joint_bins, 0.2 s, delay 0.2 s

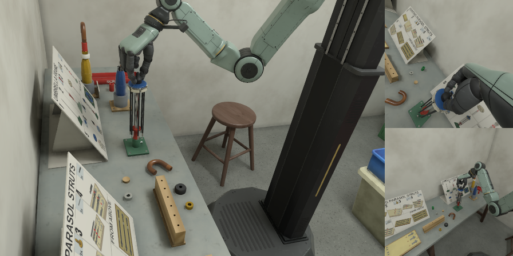R joints 18 19 110 26 -99 -33, 620 -66 291, 0 2 -100, 90 44 1, 8, tips 13 36 149, 26 73 150, 9 54 84, -13 51 75. Torso joints 735. Base. Camera 759 895 757, -29 -78 -55, -96 27 12

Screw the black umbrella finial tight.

128 128 128 128 128 128 26 124 115 131 126 141 131 128 128 128 128 128 128 128 128 128 128
